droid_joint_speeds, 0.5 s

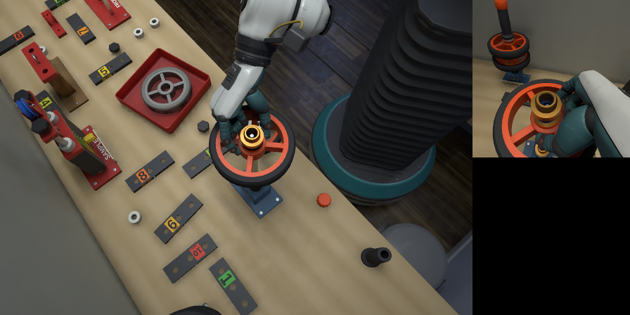R joints 20 52 113 39 -80 71, 529 -421 1103, 35 37 -86, 73 -69 0, 27, tips 14 17 124, 14 74 125, 6 45 63, -10 43 56, -22 42 51. Torso joints 389. Base. Camera 749 -342 1626, -33 -17 -93, -28 96 -8

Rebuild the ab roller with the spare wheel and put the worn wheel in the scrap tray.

[-0.25, -0.15, -0.11, -0.20, 0.29, -0.06, 0.88, 0.000, 0.000, 0.000, 0.000, 0.000, 0.000, 0.000, 0.000, 0.000, 0.000, 0.000, 0.000, 0.000, 0.000, 0.000, 0.000, 0.000, 0.000, 0.000]
